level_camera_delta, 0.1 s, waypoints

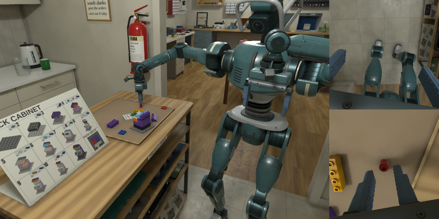R -159 556 1314, 0 100 0, -1 0 100, 28. L 319 311 664, 0 100 0, -77 0 64, 110. Base. Camera 613, -1 43 90, 100 1 0

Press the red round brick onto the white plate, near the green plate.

R499512500500500500500 L500500500 B500500500
